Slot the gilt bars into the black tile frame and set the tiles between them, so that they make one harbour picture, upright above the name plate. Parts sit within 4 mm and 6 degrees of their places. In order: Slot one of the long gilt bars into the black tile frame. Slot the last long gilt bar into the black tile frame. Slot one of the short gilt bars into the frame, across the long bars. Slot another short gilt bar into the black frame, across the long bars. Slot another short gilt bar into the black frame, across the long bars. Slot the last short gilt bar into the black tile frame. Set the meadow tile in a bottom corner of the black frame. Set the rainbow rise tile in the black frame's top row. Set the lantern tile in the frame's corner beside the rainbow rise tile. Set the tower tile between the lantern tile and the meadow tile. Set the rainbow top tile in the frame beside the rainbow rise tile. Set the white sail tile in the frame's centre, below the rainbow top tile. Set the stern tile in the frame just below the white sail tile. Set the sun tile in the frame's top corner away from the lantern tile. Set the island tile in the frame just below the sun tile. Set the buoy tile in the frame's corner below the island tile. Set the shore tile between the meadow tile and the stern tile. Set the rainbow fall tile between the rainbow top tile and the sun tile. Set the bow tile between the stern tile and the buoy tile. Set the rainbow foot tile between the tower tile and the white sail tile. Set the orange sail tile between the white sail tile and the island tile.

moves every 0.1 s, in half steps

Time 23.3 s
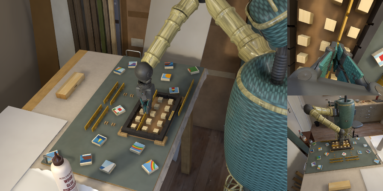C539 R481777557500600500407500536003e556657626

R499504497
hold
R501504498
R502504501
R500504500
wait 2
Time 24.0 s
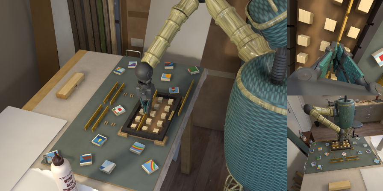C539 R481777557500600500407500536003e556657626

R498506499
hold
R498510499
R500514500
R500516500
R498500499500500500500
hold
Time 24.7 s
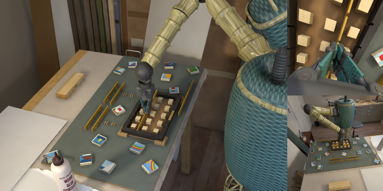C539 R481777557499600500407499536003e556656626

hold
hold
hold
R500500500
hold
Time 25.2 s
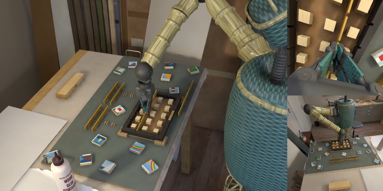C539 R480777557500600500407500536003e556656626

R500502500
R500504500
hold
R498504499
R499504497
R501504498
hold
R503504499
hold
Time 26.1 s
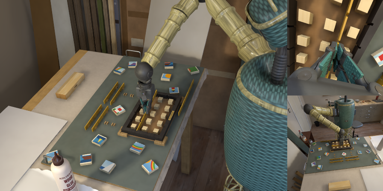C539 R480777557499600500407499536003e556656626

R500504500
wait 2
R500506500
hold
R500510500
R500514500
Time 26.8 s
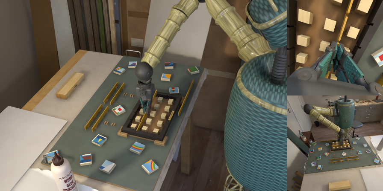C539 R480777557499600500407499536003e556656626

R500516500
R500518500
hold
R497502501
R500500500
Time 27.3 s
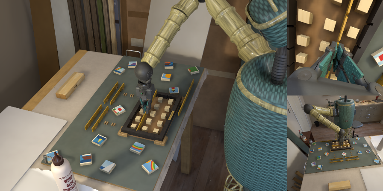C539 R480777557500600500407500536003e556656626

hold
hold
hold
hold
R500502500
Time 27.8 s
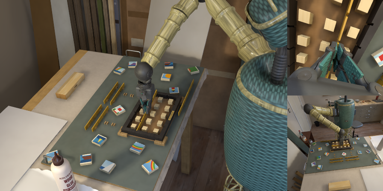C539 R480777557500600500407500536003e556656626

R499504502
R500504500
R498504499
R499504497
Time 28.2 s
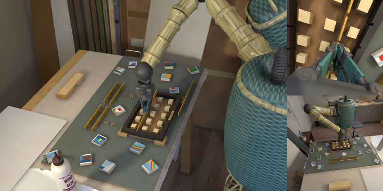C539 R480777557500600500407500536003e556656626

R501504498
R503504499
hold
hold
R500504500
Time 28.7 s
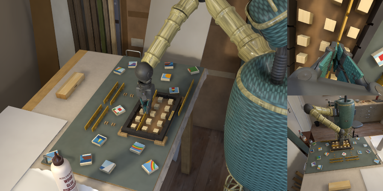C539 R480777557499600500407499536003e556655626

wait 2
R501504498
R499504497
R500504496498500499500
hold
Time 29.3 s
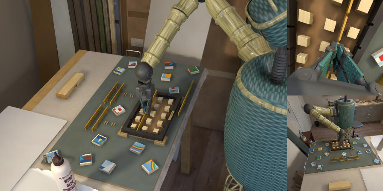C539 R480777557500600500407500536003e556655625

hold
R502504497499502502500
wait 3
R501504498497500501500
hold
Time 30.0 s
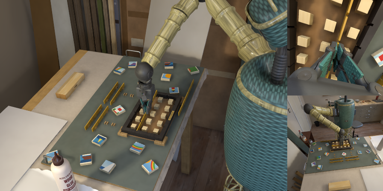C539 R481777557499600500407499536003e556655625

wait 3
R502504497
R502504497497502501500
hold
hold
R501502498
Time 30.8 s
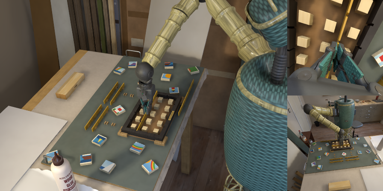C539 R481778557498600499407499537003e557656626

R500502500500500500500
hold
R500500500
hold
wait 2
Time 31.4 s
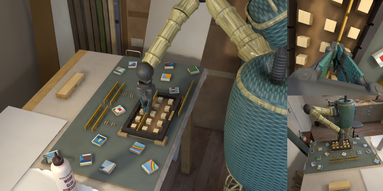C539 R481778557498600498407499537003e557656626

R500502500500498500500
R500506500497498501500
R500506500497500501500
R500506500499500502500
